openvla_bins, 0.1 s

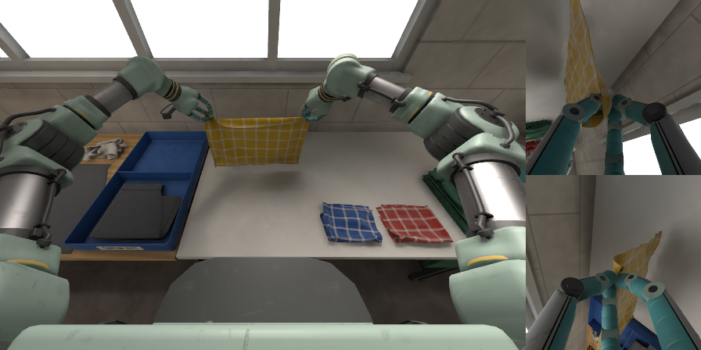R 175 -230 677, -12 10 99, -34 93 -14, 0, tips 0 -5 146, 2 9 147, -8 -2 148. L -211 -234 677, 41 13 90, -78 -46 42, 0, tips 0 6 147, 7 -5 149, -6 -2 148. Base. Head 0 49. Camera 1502, 0 -66 -75

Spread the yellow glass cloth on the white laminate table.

128 128 128 128 128 128 75 128 128 128 128 128 128 128 128 128 128 128 128 128 128 128 77 128 128 128 128 128 128 128 128 128 128 128 128 128 128
